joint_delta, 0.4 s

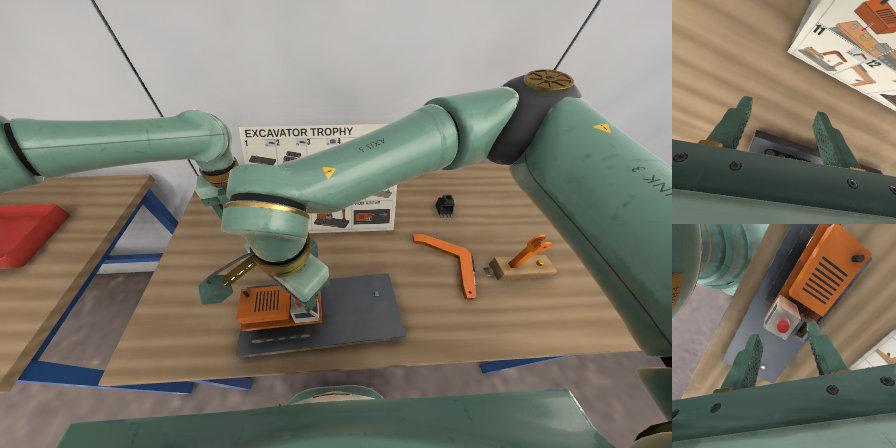R joints 102 2 -96 115 -117 98 -55, 291 54 189, -1 1 -100, 67 74 0, 50. L joints 103 38 -108 94 120 -89 94, 509 200 142, 0 -1 -100, 23 -97 1, 68. Torso joints 344. Base. Camera 140 -4 555, 63 -3 -78, -5 -100 0

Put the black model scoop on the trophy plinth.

R516501516497518513490501 L567504509507581436518500 B500500500
